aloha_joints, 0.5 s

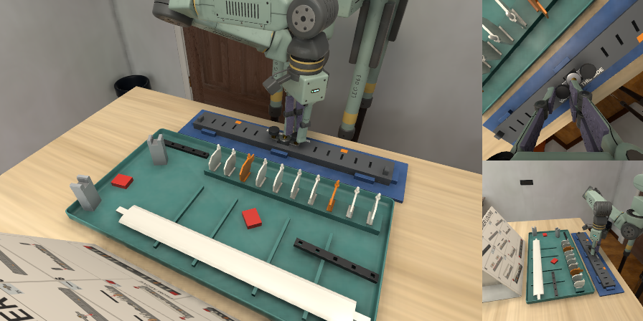R joints 53 110 -63 136 -57 92 124, 491 111 65, 0 0 -100, -58 -81 0, 24. Torso joints 577. Base. Camera 1009 312 468, -61 -42 -67, -55 83 -2
[0.930, 1.928, -1.105, 2.372, -0.997, 1.611, 2.163, 0.20, 0.577, 0.000, 0.000, 0.000]

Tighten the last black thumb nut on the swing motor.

[0.932, 1.933, -1.106, 2.371, -0.994, 1.607, 2.187, 0.33, 0.577, 0.000, 0.000, 0.000]
